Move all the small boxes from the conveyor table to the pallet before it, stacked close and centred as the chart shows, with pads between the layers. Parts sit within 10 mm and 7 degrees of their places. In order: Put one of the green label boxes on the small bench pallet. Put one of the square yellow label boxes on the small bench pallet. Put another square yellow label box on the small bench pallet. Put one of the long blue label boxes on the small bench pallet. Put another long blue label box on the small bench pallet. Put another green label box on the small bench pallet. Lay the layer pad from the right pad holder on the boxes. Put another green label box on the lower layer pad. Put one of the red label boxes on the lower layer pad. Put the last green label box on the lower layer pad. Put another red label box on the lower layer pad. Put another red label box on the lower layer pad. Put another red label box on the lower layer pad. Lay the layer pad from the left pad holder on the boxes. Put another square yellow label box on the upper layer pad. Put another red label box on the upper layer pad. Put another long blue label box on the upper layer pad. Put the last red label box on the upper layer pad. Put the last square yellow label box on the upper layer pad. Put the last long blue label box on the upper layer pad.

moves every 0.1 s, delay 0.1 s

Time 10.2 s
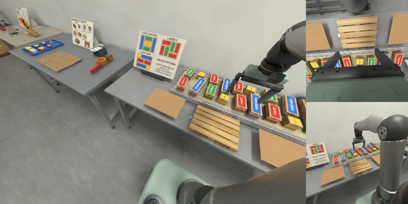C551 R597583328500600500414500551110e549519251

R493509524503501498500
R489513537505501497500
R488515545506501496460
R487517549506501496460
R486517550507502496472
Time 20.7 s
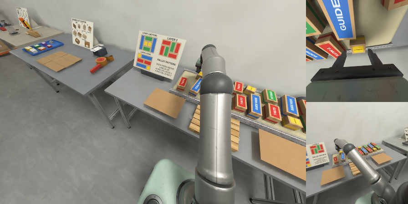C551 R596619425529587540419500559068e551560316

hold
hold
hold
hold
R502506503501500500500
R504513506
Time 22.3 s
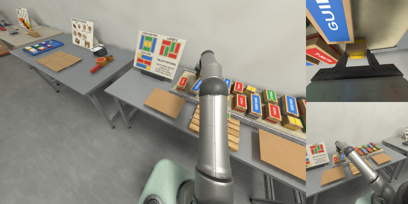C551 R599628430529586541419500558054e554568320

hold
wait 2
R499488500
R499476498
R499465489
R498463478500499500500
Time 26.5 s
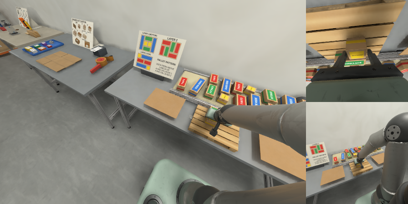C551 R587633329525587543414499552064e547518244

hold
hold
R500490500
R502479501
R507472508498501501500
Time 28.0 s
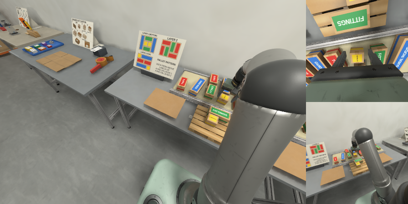C551 R613619360505600506420500560068e556536292

R512503514496501503500
R506501507498501501500
hold
R500500500
hold
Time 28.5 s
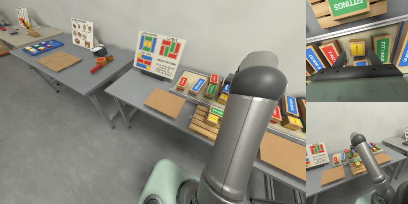C551 R618620365500600500421500561068e560542298

hold
hold
R500510500
R500520500500500501500
R500522500
R500518499
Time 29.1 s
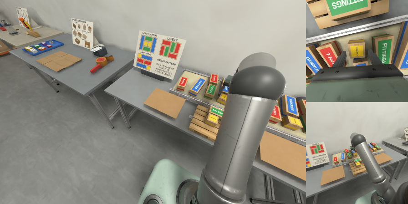C551 R617626365500600500421500561068e560543300

R499510500
hold
R500500500
R500500500500500500478
hold
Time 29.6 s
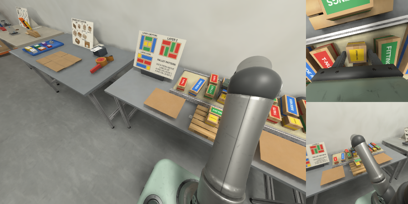C551 R617630365500600500421500561068e560544300

hold
hold
hold
hold
R500488499
R499477495
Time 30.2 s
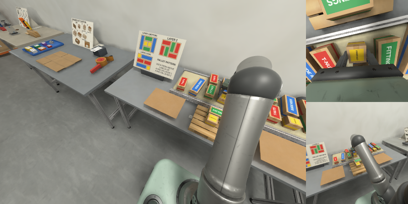C551 R617628365500600500421500561054e560543300

R493475480500498500500
R488480465500497500500
R486486455500497500500
R485493452499496500500e484475461
R484498451499496500500
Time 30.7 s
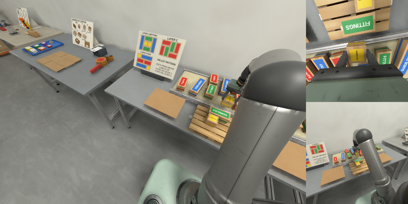C551 R611618346500600501418500557054e554530282

R483500451499497500500
R484502451499497500500
R485503455499496500500
R489503465500497500500
R493502477
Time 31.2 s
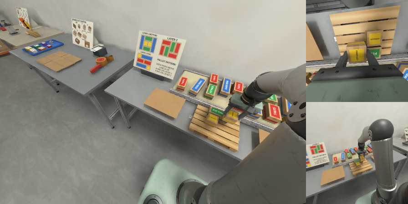C551 R603619321500600501414500552054e550520259

R496501489
hold
hold
hold
R500509500500499500500
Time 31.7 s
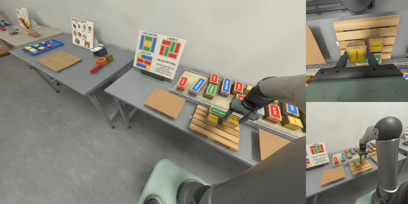C551 R602620318500600500414500552054e550520256

R500519500
R500526500
R501527499
R500522500
R500514500500500500500
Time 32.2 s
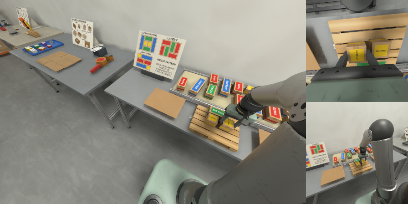C551 R602632318500600500414500551054e551522264

R500506500
R500501500500500500510
R500500500500500500506
hold
hold
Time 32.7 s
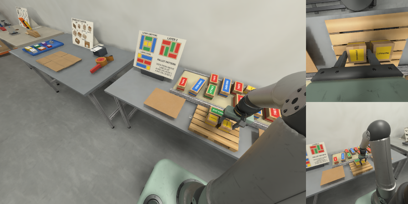C551 R602634318500600500414500551060e551522265

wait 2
R500499500502500503500
R500497500504500507500
R500495499506500510500
R500495500507500513500
R501495500507500513500
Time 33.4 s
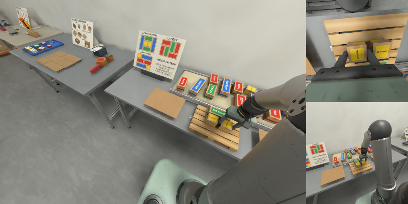C551 R602632318488599507415486550060e555522265

R501495500507500511500
R497496502505500508500
R494499504502500504500
R492500504
R493500503
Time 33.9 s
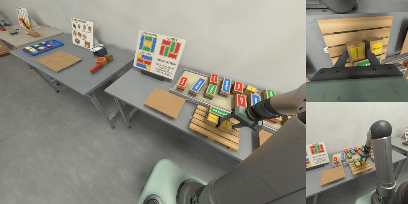C551 R600631319473595515418469548060e557523265

R496500502
hold
hold
hold
R501488499
R502477501
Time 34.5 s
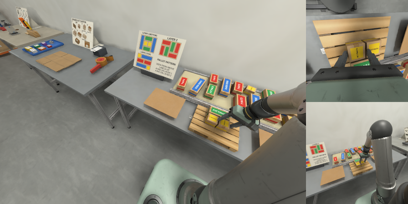C551 R599630320473595515418469549060e556522263

R497476512499501499500
R491482526498502497500
R485489537497502496500
R483496545497502495508
R481499549496503494500e490508529
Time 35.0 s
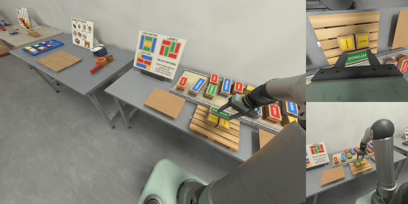C551 R594620333478597513418475552065e553523267

R481498550497503494500e488510532
R481499550497503494500
R481499549497503495500
R480499549497503495500
R482499549497503494500
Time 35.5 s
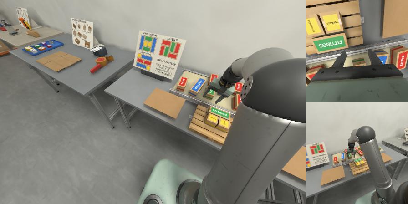C551 R584619361490599506419488558068e547531285

R482500548497503494500
R482501545497503495500
R486503535498502496500
R491504523499501498500
R496502511
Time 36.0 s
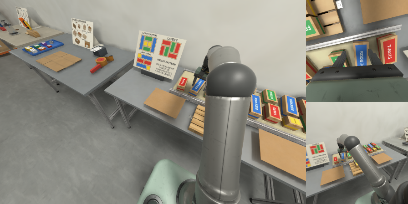C551 R575620384500600501422499562068e542543302

R499501504500500500500
hold
hold
hold
R500511500500500499500
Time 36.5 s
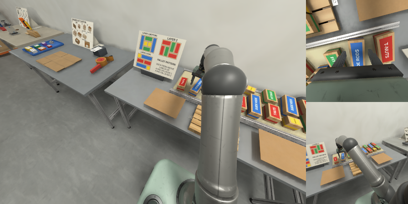C551 R574620386500600500422499562068e542544303

R500521500
R499522500
R500517499
R500510500
hold
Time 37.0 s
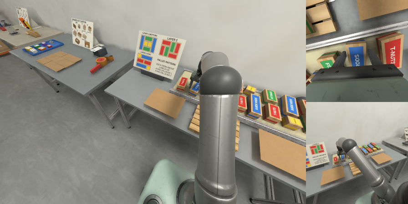C551 R574630386500600500422500562068e542546305

hold
R500499500500500500478
hold
hold
R500500500
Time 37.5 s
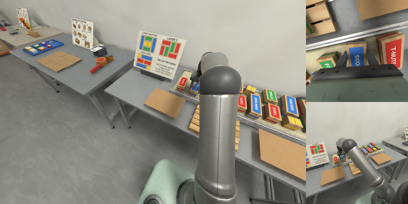C551 R574630386500600500422500562055e542546305

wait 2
R500488498
R499475494
R498467481500499500500e494481478
R496468466500498500500
R494476455500497500500
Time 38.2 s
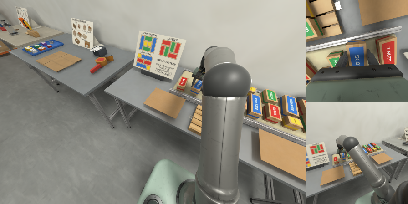C551 R573616374500600500420500561055e540537295

R494486449500497500500
R493494447500497500500
R493498446500497500500
R493501446499496500500
R493504446499496500500
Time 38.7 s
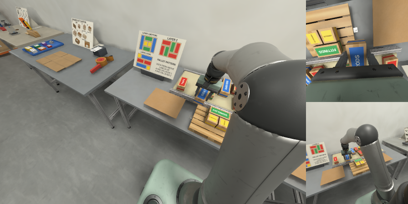C551 R569614348500600500417500556055e541523268

R494508447500497500500
R494512451500497500500
R495511462
R497507475500498499500
R499503488
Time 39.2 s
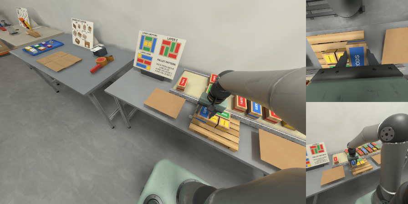C551 R566619324500600500414500552055e546518247

R499500497500500500500
hold
hold
R501509500
R501519500
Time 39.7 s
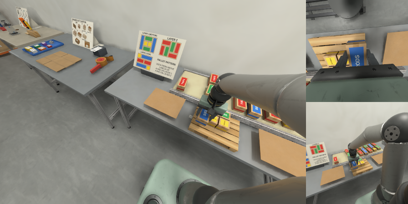C551 R566621324500600500414500551055e546518247

R501526501
R501527501
R500522500
R500513500
R500506500
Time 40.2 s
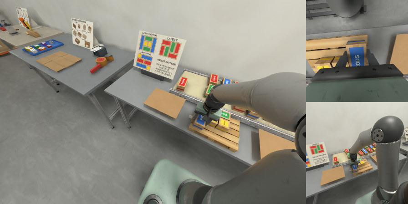C551 R566634324500600500414500552055e544520256

R500502500500499500510
R500500500500499500509
hold
hold
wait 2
R500489500
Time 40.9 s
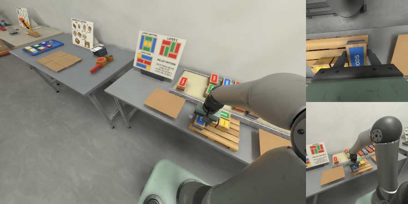C551 R566634324500600500414500551064e544520256

R502478500
R512472502
R525472505
R538481507
R546493508500500500503
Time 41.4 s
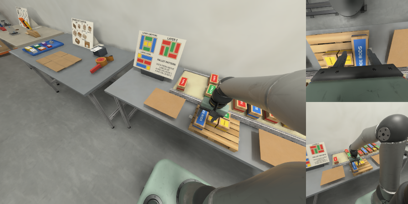C551 R574622325500600501414500551064e546519253

R549498509
R549498509500501500500e502508532
R549498509
R548498510
R550498509
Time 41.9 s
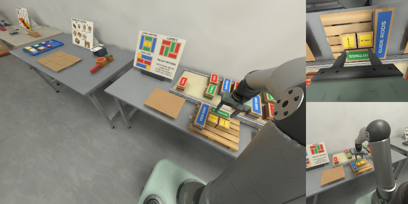C551 R602620330500600500414500551067e549524270

R549499509
R548499508
R549499509
R549500510
R549502509
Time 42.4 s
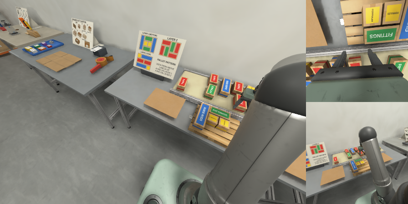C551 R629619335500600500414500552067e562533286

R548502508
R545502508
R533502506
R521502504
R510500502
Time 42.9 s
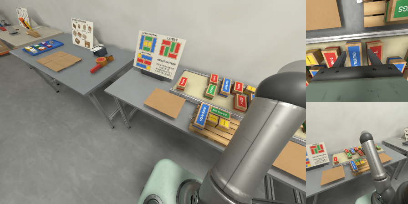C551 R652620339500600500414500552067e577544294

R504500501
hold
hold
hold
R500510500
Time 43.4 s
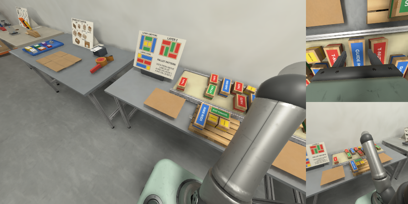C551 R654620339500600500414500552067e577544294

R500520500499500500500
R500522500e500507508
R500518500
R500511500
hold
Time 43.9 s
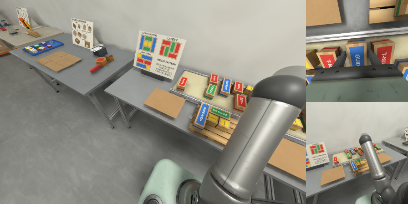C551 R654630339500600499414500552067e578547297

hold
R500500501500500500479
hold
R500500500
hold
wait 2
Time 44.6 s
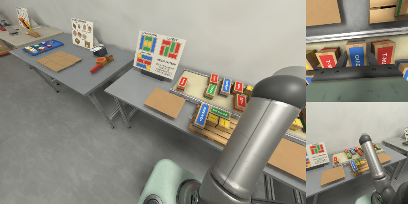C551 R654630339500600500414500552055e578547297

R500489500
R499477499
R492469493
R483467486
R474473479
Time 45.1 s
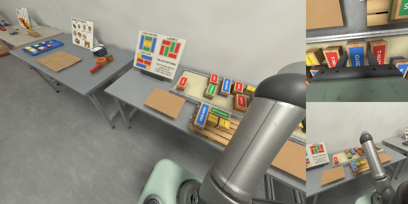C551 R650618336500600499414500552055e574541292

R467484474
R464492471
R462497469
R461500469
R461500469
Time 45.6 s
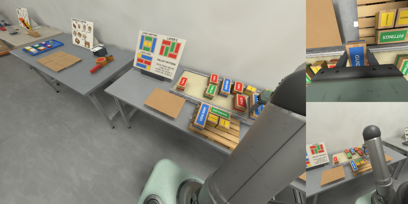C551 R630613320500600500414500552055e558526273

R462500469501500500500
R462503470
R464509472
R467513474
R475511480
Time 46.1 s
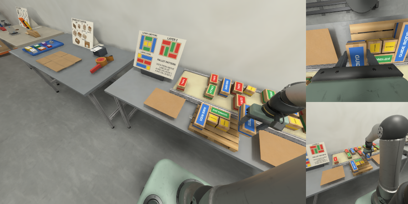C551 R609617304500600500414500552055e551519248

R484507487
R492503494
hold
R500500500500499500500
hold
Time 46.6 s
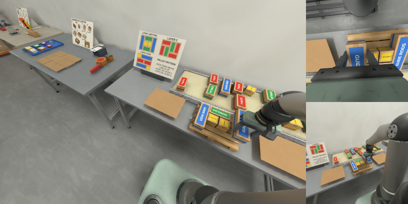C551 R605620300500600500414500551055e550518243

hold
R501508500
R501518501501501500500
R500525501
R500527500
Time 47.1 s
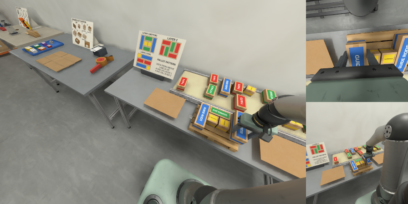C551 R605627301500600501414499552055e551519248

R501522501
R500514500
R500506500
R500501500500500500510
R500500500500500500509
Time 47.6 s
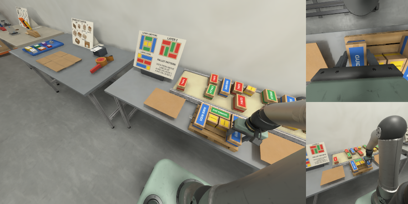C551 R605634301500600500414500552064e551520254

R500500500
hold
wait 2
R500490500
R500479500
R500478500
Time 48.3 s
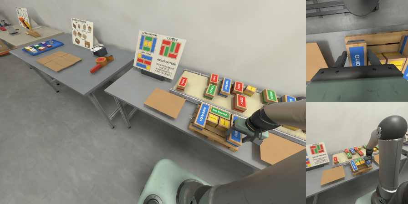C551 R605631301500600501414499552064e551519250

R500482500
R500490500
R500497500
hold
hold
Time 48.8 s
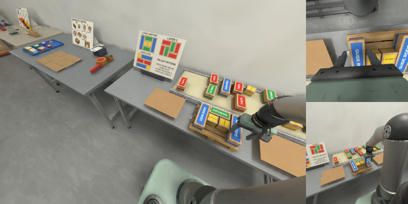C551 R605624301500600501414499552064e550518246

B500498500
B500491500
R500500500 B500483500
B500474500
B500465500
B500457500
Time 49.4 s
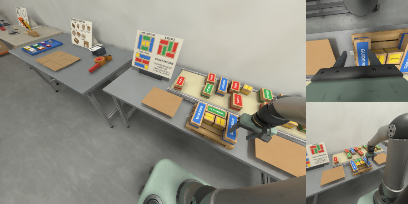C551 R605624301500600501414500552064e553518245

B500451500
B500446500
B499441500
B499437500
B500434501
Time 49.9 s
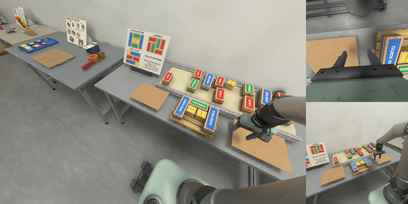C551 R605624301500600501414500552064e554518244

B500433501
B500433500
B500434500
B499436500
B499439500
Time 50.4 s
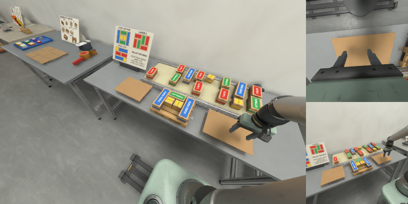C551 R605625301500600501414499552064e553518244

B500443500
B500449500
B500456500
B500463500
B500470500
